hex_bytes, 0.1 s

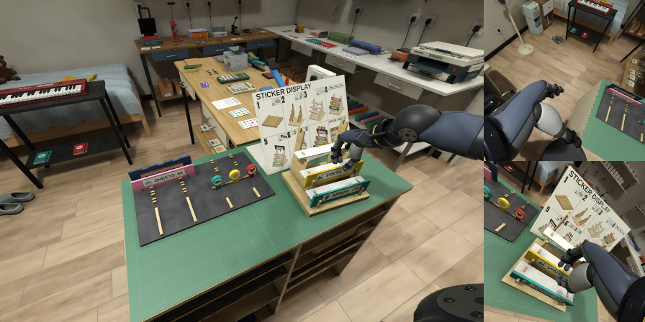R 288 409 457, 0 100 3, -33 -3 94, 15, tips 15 32 124, 24 62 125, 6 62 126, -10 40 66, -21 39 60. L -423 211 110, 47 78 43, 88 -36 -31, 96, tips 15 12 123, 21 -106 124, 4 -106 125, -13 -107 122, -28 -104 102. Base. Head -20 41. Camera 572, 0 66 75, 100 0 0

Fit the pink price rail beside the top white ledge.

9038738217D07EB800D6D800800800800800800800800800800800800800800800800800800800800800000800800800800800800800800800800800800800800800800800800800800
